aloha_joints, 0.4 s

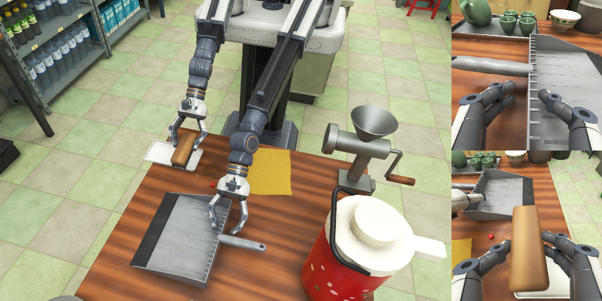R joints -4 71 30 -6 -24 97, 655 -134 845, 73 1 -68, 2 -100 1, 41, tips 0 -29 145, 12 30 146, -12 29 146. L joints -11 69 245 -33 -17 129, 860 54 772, 82 0 -57, 1 -100 1, 34, tips 0 26 145, 12 -25 147, -12 -25 147. Torso joints 645. Camera 1243 161 1526, -65 -18 -74, -28 96 1
[-0.189, 1.198, 0.245, -0.575, -0.288, 2.245, 0.27, 0.000, 0.026, 0.145, 0.012, -0.025, 0.147, -0.012, -0.025, 0.147, -0.076, 1.246, 0.030, -0.105, -0.423, 1.699, 0.33, 0.000, -0.029, 0.145, 0.012, 0.030, 0.146, -0.012, 0.029, 0.146, 0.645]

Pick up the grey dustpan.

[-0.189, 1.199, 0.245, -0.571, -0.289, 2.241, 0.19, 0.000, 0.021, 0.145, 0.012, -0.020, 0.147, -0.012, -0.020, 0.147, -0.076, 1.246, 0.029, -0.105, -0.423, 1.699, 0.21, 0.000, 0.004, 0.131, 0.012, 0.003, 0.138, -0.012, 0.003, 0.138, 0.645]
